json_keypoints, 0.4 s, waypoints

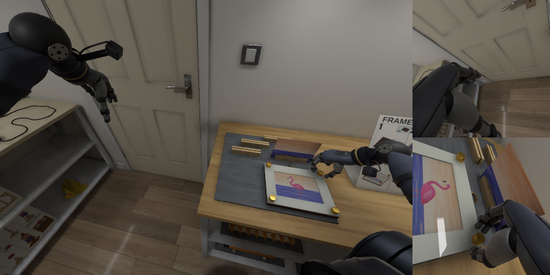R 366 -597 46, 0 0 -100, 91 41 0, 31, tips 15 24 124, 24 70 126, 6 69 125, -10 41 64, -21 39 59. L 609 141 341, 0 0 -100, -100 0 0, 96, tips 15 12 123, 21 -106 124, 4 -106 125, -13 -107 122, -28 -104 102. Base. Camera 130 -24 586, 72 -21 -66, -28 -96 0
{"right": {"points": [366.5, -596.5, 165.7, 343.1, -607.3, 45.8, 389.2, -586.3, 45.6], "thumb": [14.7, 24.1, 124.3], "index": [24.1, 69.9, 125.7], "middle": [6.5, 69.5, 125.3], "ring": [-10.1, 40.6, 64.4], "little": [-21.2, 39.3, 58.8]}, "left": {"points": [609.3, 141.6, 461.1, 551.4, 141.2, 341.1, 667.4, 141.7, 341.2], "thumb": [15.1, 12.0, 123.1], "index": [21.1, -105.7, 124.2], "middle": [4.0, -106.2, 125.3], "ring": [-12.5, -106.9, 121.5], "little": [-28.1, -104.4, 102.2]}, "base": [0.0, 0.0, 0.000]}

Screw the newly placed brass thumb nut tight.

{"right": {"points": [368.2, -597.1, 165.7, 359.0, -621.2, 45.8, 377.0, -573.5, 45.7], "thumb": [14.9, 23.4, 124.2], "index": [24.1, 70.0, 125.7], "middle": [5.6, 70.1, 125.3], "ring": [-10.1, 40.6, 65.2], "little": [-21.4, 39.5, 59.4]}, "left": {"points": [609.5, 142.0, 461.7, 551.6, 141.7, 341.6, 667.6, 142.2, 341.7]}, "base": [-0.2, -0.4, 0.000]}
